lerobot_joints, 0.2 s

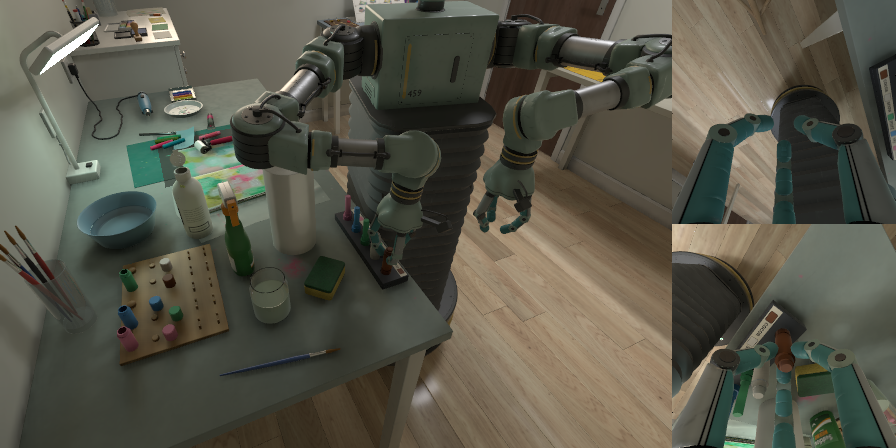R joints 81 39 -93 119 -139 112 -68, 417 -178 77, 1 -11 -99, 38 -92 10, 17, tips 0 -16 146, 15 9 146, -14 8 146. L joints 99 20 -104 111 -113 92 -14, 428 44 138, -1 0 -100, 24 -97 0, 28, tips 0 22 147, 19 -11 147, -19 -11 146. Torso joints 324. Base. Camera 970 -395 648, -75 14 -64, 18 98 0
{"right_j1.pos": 81.2, "right_j2.pos": 38.5, "right_j3.pos": -93.2, "right_j4.pos": 119.3, "right_j5.pos": -138.5, "right_j6.pos": 112.3, "right_j7.pos": -67.6, "right_grip.pos": 12, "right_thumb_x.pos": 0.0, "right_thumb_y.pos": -16.2, "right_thumb_z.pos": 146.0, "right_index_x.pos": 15.1, "right_index_y.pos": 9.1, "right_index_z.pos": 145.5, "right_middle_x.pos": -14.2, "right_middle_y.pos": 8.1, "right_middle_z.pos": 146.2, "left_j1.pos": 98.8, "left_j2.pos": 20.1, "left_j3.pos": -103.7, "left_j4.pos": 110.7, "left_j5.pos": -113.3, "left_j6.pos": 92.4, "left_j7.pos": -14.5, "left_grip.pos": 19, "left_thumb_x.pos": 0.0, "left_thumb_y.pos": 21.8, "left_thumb_z.pos": 147.0, "left_index_x.pos": 19.4, "left_index_y.pos": -11.0, "left_index_z.pos": 146.8, "left_middle_x.pos": -18.5, "left_middle_y.pos": -10.7, "left_middle_z.pos": 146.4, "t1.pos": 324.2, "forward.pos": 0.0, "left.pos": 0.0, "turn_left.pos": 0.0}

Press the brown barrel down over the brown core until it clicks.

{"right_j1.pos": 81.1, "right_j2.pos": 38.7, "right_j3.pos": -93.2, "right_j4.pos": 119.3, "right_j5.pos": -138.5, "right_j6.pos": 112.2, "right_j7.pos": -67.7, "right_grip.pos": 2, "right_thumb_x.pos": 0.0, "right_thumb_y.pos": -6.5, "right_thumb_z.pos": 141.9, "right_index_x.pos": 2.4, "right_index_y.pos": 2.6, "right_index_z.pos": 138.8, "right_middle_x.pos": -1.2, "right_middle_y.pos": 0.8, "right_middle_z.pos": 139.1, "left_j1.pos": 98.8, "left_j2.pos": 20.0, "left_j3.pos": -103.7, "left_j4.pos": 110.6, "left_j5.pos": -113.3, "left_j6.pos": 92.4, "left_j7.pos": -14.5, "left_grip.pos": 20, "left_thumb_x.pos": 0.0, "left_thumb_y.pos": 21.8, "left_thumb_z.pos": 147.0, "left_index_x.pos": 20.2, "left_index_y.pos": -10.8, "left_index_z.pos": 146.1, "left_middle_x.pos": -18.6, "left_middle_y.pos": -10.8, "left_middle_z.pos": 146.3, "t1.pos": 324.2, "forward.pos": 0.2, "left.pos": 0.1, "turn_left.pos": 0.0}
